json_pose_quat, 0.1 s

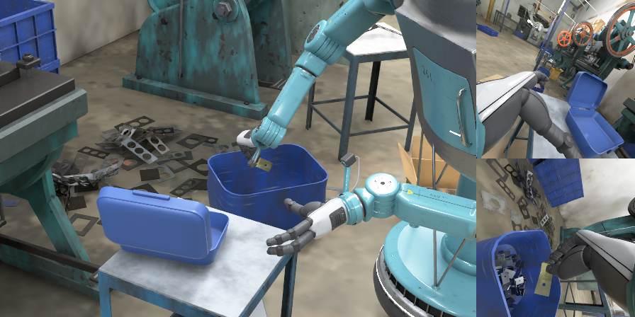R 392 -558 311, -37 -33 -87, 42 -89 16, 0, tips 16 38 124, 23 49 125, 4 53 125. L 598 98 546, 81 -51 -29, -55 -83 -6, 96, tips 15 36 106, 21 -130 107, 4 -130 108. Camera 1017 1052 1257, -30 -82 -48, -95 32 4
{"right": {"position": [0.392, -0.558, 0.311], "rotation": [0.130, 0.947, 0.192, -0.221], "gripper": 0.000, "thumb": [0.016, 0.038, 0.124], "index": [0.023, 0.049, 0.125], "middle": [0.004, 0.053, 0.125]}, "left": {"position": [0.598, 0.098, 0.546], "rotation": [0.147, 0.763, -0.247, 0.579], "gripper": 0.096, "thumb": [0.015, 0.036, 0.106], "index": [0.021, -0.130, 0.107], "middle": [0.004, -0.130, 0.108]}}

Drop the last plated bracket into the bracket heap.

{"right": {"position": [0.365, -0.593, 0.283], "rotation": [0.123, 0.948, 0.198, -0.215], "thumb": [0.018, 0.053, 0.118], "index": [0.020, 0.039, 0.120], "middle": [0.004, 0.049, 0.124]}, "left": {"middle": [0.004, -0.131, 0.109]}}
